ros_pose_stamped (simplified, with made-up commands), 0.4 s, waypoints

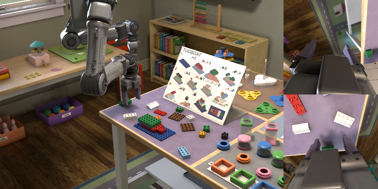R 166 -66 71, 0 0 -100, -83 -55 0, 77. L 233 315 140, 0 0 -100, 0 -100 0, 94. Base. Camera -49 -1820 952, 14 89 -44, 99 -17 -3
right_pose: {position: {x: 0.1657, y: -0.0662, z: 0.0711}, orientation: {x: 0.881, y: -0.473, z: 0.001, w: 0.000}}
right_gripper: {position: 0.0767}
left_pose: {position: {x: 0.2331, y: 0.3153, z: 0.1397}, orientation: {x: -1.000, y: 0.000, z: 0.000, w: 0.000}}
left_gripper: {position: 0.0940}
base: {forward: 0.0000, left: 0.0000, turn_left: 0.000}

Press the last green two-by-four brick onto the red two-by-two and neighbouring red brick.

right_pose: {position: {x: 0.1450, y: 0.0162, z: 0.0489}, orientation: {x: 0.883, y: -0.469, z: 0.001, w: 0.000}}
left_pose: {position: {x: 0.2331, y: 0.3154, z: 0.1396}, orientation: {x: -1.000, y: 0.000, z: 0.000, w: 0.000}}
